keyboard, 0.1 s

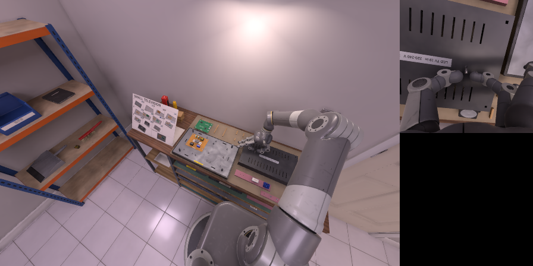R 397 833 490, -14 96 -23, -93 -5 35, 13, tips 0 -19 158, 30 125 157, 0 17 160, -30 119 162. Base. Head 28 52. Camera 1741, 0 79 62, 100 0 0

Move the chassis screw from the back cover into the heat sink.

> x1 thumb 0 2 1 middle 0 -2 0
